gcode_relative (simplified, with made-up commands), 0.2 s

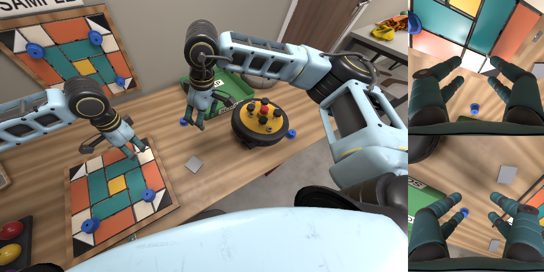R 414 -85 165, 1 1 -100, -72 70 0, 42, tips 18 -29 131, 19 29 131, -19 29 131, -19 -29 131. L 398 159 100, -1 0 -100, 79 61 -1, 42, tips 19 29 131, 19 -29 131, -19 -28 131, -19 29 131. Base. Head -14 57. Camera 121 -17 530, 52 -13 -84, -25 -97 0

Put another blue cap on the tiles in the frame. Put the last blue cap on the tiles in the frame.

T1 G91 G1 X-6.6 Y-49.0 Z21.1 A0.1 B0.4 C6.0 S42.3
T2 G91 G1 X11.6 Y-17.3 Z1.9 A-0.1 B-0.3 C20.9 S42.1
